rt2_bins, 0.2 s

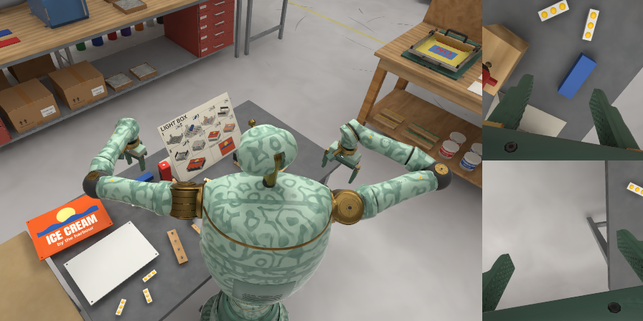R 316 -308 312, 0 0 -100, 65 76 0, 110. L 417 514 190, -2 0 -100, 48 88 -1, 61. Base. Camera -571 113 1305, 68 -3 -73, 1 -100 5

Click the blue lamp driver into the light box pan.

0 128 128 128 128 128 128 0 137 140 95 128 127 104 114 128 128 128
